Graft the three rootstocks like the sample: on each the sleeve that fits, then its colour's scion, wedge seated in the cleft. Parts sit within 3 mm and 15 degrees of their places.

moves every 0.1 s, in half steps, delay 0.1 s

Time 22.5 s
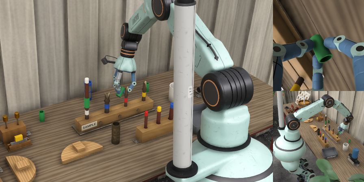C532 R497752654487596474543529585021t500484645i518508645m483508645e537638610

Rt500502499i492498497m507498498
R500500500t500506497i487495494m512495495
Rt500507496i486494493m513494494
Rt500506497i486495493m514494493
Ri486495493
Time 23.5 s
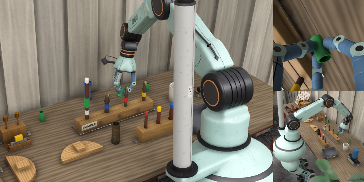C532 R497751654487596474546529584018t500486643i517507645m483507644e537637610

R493438495496538473500
R493428491498546468500
R493424485500550464500
R488426479501550466500
R484434467504548466500
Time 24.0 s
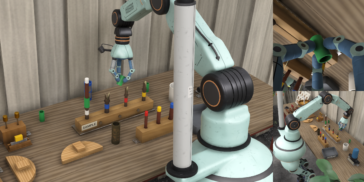C532 R496733651504596474580513558018t500486643i517507645m483507645e534629603

R479442455505548465500m515497493
R475458443505548465500
R472472436508550465500
R469488430510550464500t500504499i484497493
R468498428513548464500
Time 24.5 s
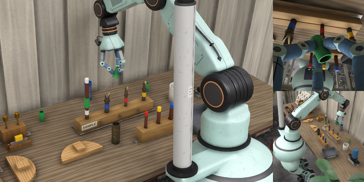C532 R490720637522594473597481516018t500486643i517507645m483508645e527624594

R468502428515546465500
R470504434515544468500
R476512448513536474500
R485516466509524483500
R493512485505512491500
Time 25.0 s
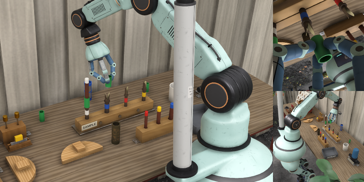C532 R483722620539588473586455475018t500486644i517508645m483508645e518627588

R499506496
hold
hold
Rt500503498m515497493
hold
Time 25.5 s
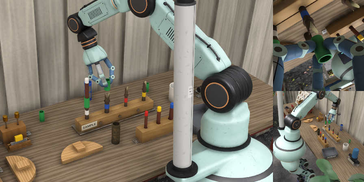C532 R483723618540588473584453472018t500486644i517508645m483508645e517627588

R500502500
R500506500501502502500
R501508502i483497492
R503510500501500502500
R503512500502500503500
